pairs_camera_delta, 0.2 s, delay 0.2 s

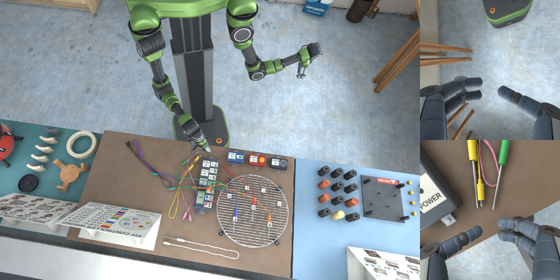R -57 52 1622, -6 37 93, -83 -53 16, 23, tips 0 -20 130, 12 19 130, -12 20 131. L 583 -427 1762, -12 64 76, 11 -76 65, 23, tips 0 21 129, 12 -20 131, -12 -19 131. Base. Camera 2389, 0 -41 -91

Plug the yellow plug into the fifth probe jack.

R: position x=+4 y=+2 z=-8 grip=+1 thumb thumb_x=+0 thumb_y=+1 thumb_z=+0 index index_x=+0 index_y=+0 index_z=+1 middle middle_x=+0 middle_y=+0 middle_z=+0 | L: position x=+0 y=+0 z=+0 rotation rx=+0.0 ry=-0.1 rz=+0.1 thumb thumb_x=+0 thumb_y=+1 thumb_z=+1 index index_x=+0 index_y=-1 index_z=+0 middle middle_x=+0 middle_y=-1 middle_z=+0 | base forward=+0 left=+0 turn_left=+0.0
